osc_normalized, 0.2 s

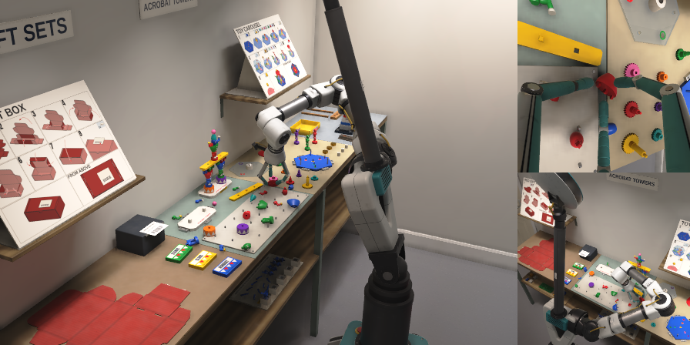R 547 -299 33, 25 -44 -86, -53 -81 26, 35, tips 0 -24 200, 20 12 200, -21 12 200. Camera -229 1682 1002, 35 -84 -40, -92 -39 0

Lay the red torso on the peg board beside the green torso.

[0.016, -0.026, -0.053, 0.000, 0.000, 0.000, 0.60, 0.000, 0.000, 0.000, 0.000, 0.000, 0.000, 0.000, 0.000, 0.000]
